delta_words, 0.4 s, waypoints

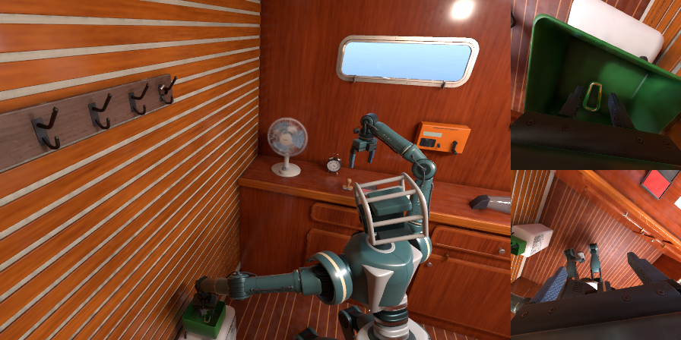R 516 577 1210, 0 100 0, 90 0 44, 110. L -222 1253 881, 0 100 -2, -99 0 10, 47. Camera 1801, 1 46 89, 100 -1 0

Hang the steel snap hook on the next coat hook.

R up 1 L down 2 away 2 tipaway 0
